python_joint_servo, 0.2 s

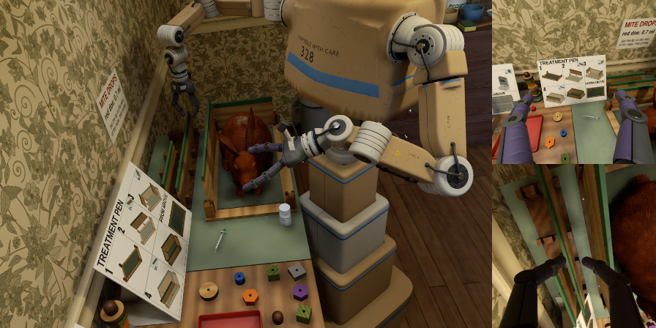R joints 92 74 -109 94 -71 -1 -21, 326 -513 224, 3 1 -100, -64 76 -1, 24, tips 0 -21 146, 0 20 146. L joints 18 30 -21 130 -47 -42 153, 443 100 376, 71 -60 -37, -65 -76 0, 126, tips 0 75 146, 0 -74 147. Torso joints 683. Base. Camera 838 766 984, -40 -69 -61, -81 57 -12
right.servo_j([1.601, 1.295, -1.898, 1.641, -1.237, -0.016, -0.359])
right.gripper.move(0.024)
right.move_thumb(0.000, -0.021, 0.146)
right.move_index(0.000, 0.020, 0.146)
left.servo_j([0.308, 0.525, -0.369, 2.263, -0.822, -0.731, 2.663])
left.gripper.move(0.126)
left.move_thumb(0.000, 0.075, 0.146)
left.move_index(0.000, -0.074, 0.147)
torso.move(0.683)
base.move(0.000, 0.000, 0.000)

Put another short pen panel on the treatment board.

right.servo_j([1.614, 1.098, -1.939, 1.465, -1.231, 0.052, -0.526])
left.servo_j([0.312, 0.527, -0.369, 2.265, -0.826, -0.730, 2.670])
torso.move(0.682)
